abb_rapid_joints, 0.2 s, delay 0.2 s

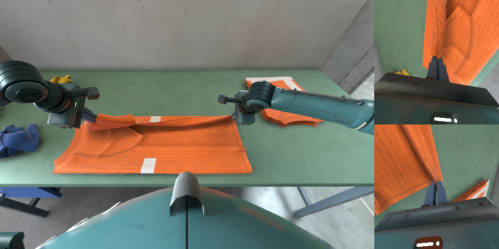R joints 77 48 -90 109 50 -71 -22, 532 -197 865, 52 -1 -86, 86 0 52, 5. L joints 94 76 -94 126 69 -73 -37, 443 311 942, 44 1 -90, -90 0 -44, 3. Torso joints 355. Base. Head 0 48. Camera 108 0 1281, 67 0 -74, 0 -100 0
T_ROB_R: MoveAbsJ [76.8,48.3,-89.8,109.0,49.6,-70.7,-21.8], vmax, fine, tool0;
T_ROB_R: g_MoveTo 5.3;
T_ROB_L: MoveAbsJ [93.5,76.3,-94.1,126.1,69.4,-72.7,-36.8], vmax, fine, tool0;
T_ROB_L: g_MoveTo 3.0;
Set_torso [355.3];
Set_base [0.0,0.0,0.0];
Set_head [-0.1,48.0];

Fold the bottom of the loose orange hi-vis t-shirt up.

T_ROB_R: MoveAbsJ [73.1,50.1,-91.5,114.1,38.0,-69.4,-14.6], vmax, fine, tool0;
T_ROB_R: g_MoveTo 6.8;
T_ROB_L: MoveAbsJ [86.3,83.1,-98.1,135.4,53.5,-64.4,-28.7], vmax, fine, tool0;
T_ROB_L: g_MoveTo 4.7;
